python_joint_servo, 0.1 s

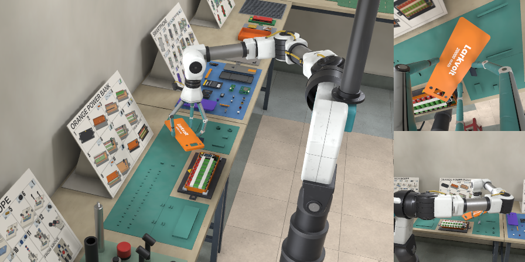R joints 66 66 -74 91 -98 82 -16, 508 -360 61, 1 4 -100, -76 -65 -3, 82, tips 0 -63 198, 34 21 199, -32 21 198. Torso joints 405. Base. Camera 65 1356 1227, 20 -81 -55, -96 -27 6
arm.servo_j([1.152, 1.151, -1.298, 1.586, -1.719, 1.427, -0.286])
arm.gripper.move(0.082)
arm.move_thumb(0.000, -0.063, 0.198)
arm.move_index(0.034, 0.021, 0.199)
arm.move_middle(-0.032, 0.021, 0.198)
torso.move(0.405)
base.move(0.000, 0.000, 0.000)

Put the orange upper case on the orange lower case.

arm.servo_j([1.155, 1.138, -1.311, 1.677, -1.739, 1.436, -0.652])
arm.gripper.move(0.067)
arm.move_thumb(0.000, -0.032, 0.197)
arm.move_index(0.030, 0.000, 0.196)
arm.move_middle(-0.029, 0.000, 0.195)
